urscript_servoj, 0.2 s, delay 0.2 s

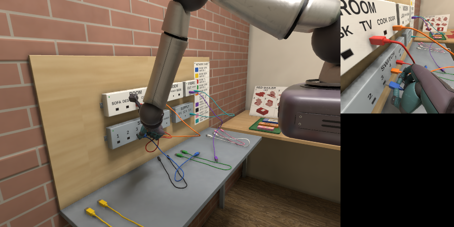R joints -20 68 -4 89 84 -43 27, 659 33 989, 66 4 -75, 7 -100 0, 3, tips 19 35 107, 18 60 108, 7 45 63, -10 43 56, -22 42 51. Torso joints 908. Base. Camera 80 568 1278, 61 -76 -24, -79 -62 -4
servoj([-0.3496, 1.1812, -0.0706, 1.5558, 1.4580, -0.7458, 0.4742])
rq_move(248)
set_thumb([0.019, 0.035, 0.107])
set_index([0.018, 0.060, 0.108])
set_middle([0.007, 0.045, 0.063])
set_ring([-0.010, 0.043, 0.056])
set_little([-0.022, 0.042, 0.051])
set_torso([0.908])
set_base([0.000, 0.000, 0.0000])

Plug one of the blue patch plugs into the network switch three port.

servoj([-0.3423, 1.1992, -0.0763, 1.5437, 1.4446, -0.7388, 0.4826])
rq_move(255)
set_thumb([0.022, 0.061, 0.088])
set_index([0.024, 0.034, 0.089])
